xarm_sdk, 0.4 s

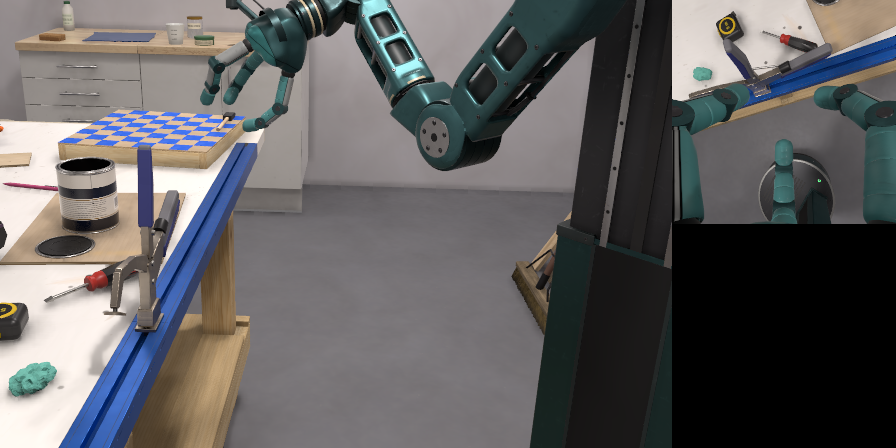R 201 -515 1190, 39 -45 -80, -91 -3 -42, 63, tips 0 -42 153, 33 19 153, -33 19 153. Camera 871 416 1440, -64 -68 -36, -73 68 2
arm.set_servo_cartesian([200.8, -514.9, 1189.7, -152.3, -24.7, -100.2])
arm.set_gripper_position(360)
arm.move_thumb(0.0, -42.5, 152.9)
arm.move_index(33.0, 19.0, 152.9)
arm.move_middle(-33.1, 19.1, 152.9)

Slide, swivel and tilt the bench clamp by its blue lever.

arm.set_servo_cartesian([283.6, -540.9, 1154.7, -150.7, -22.7, -88.6])
arm.set_gripper_position(287)
arm.move_thumb(0.0, -36.6, 152.8)
arm.move_index(25.2, 14.5, 151.0)
arm.move_middle(-25.3, 14.5, 151.1)
